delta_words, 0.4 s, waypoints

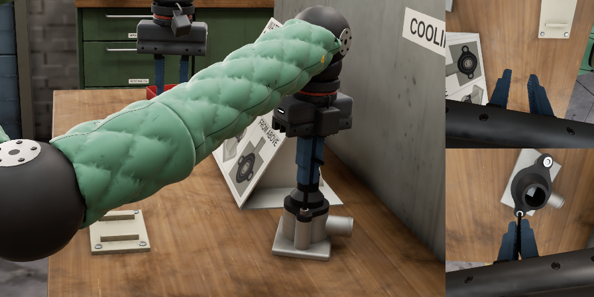R 142 410 1018, 0 100 0, 88 0 48, 6. L -74 341 1186, 0 100 0, -100 0 1, 26. Base. Camera 543, 1 34 94, 100 -4 0

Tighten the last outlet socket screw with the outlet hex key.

R up 3 ccw 4 tipright 1 close 6 L right 0 B500500500
